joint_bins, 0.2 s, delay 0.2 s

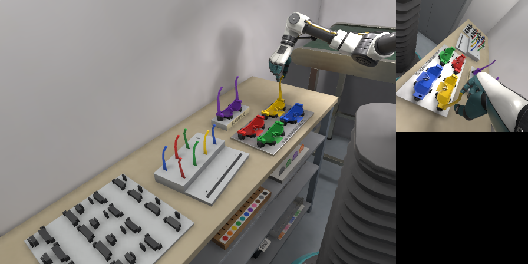R joints 25 54 80 84 -98 -69, 433 -479 156, -1 -5 -100, 36 93 -5, 13, tips 15 27 125, 15 68 126, 6 43 73, -10 40 66, -22 39 59. Torso joints 433. Base. Camera 236 723 697, 39 -73 -56, -90 -42 -9

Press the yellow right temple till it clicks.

128 128 129 128 128 128 36 128 128 128 128 128 128 128 128 128 128 128 128 128 128 128 128 128 128 128
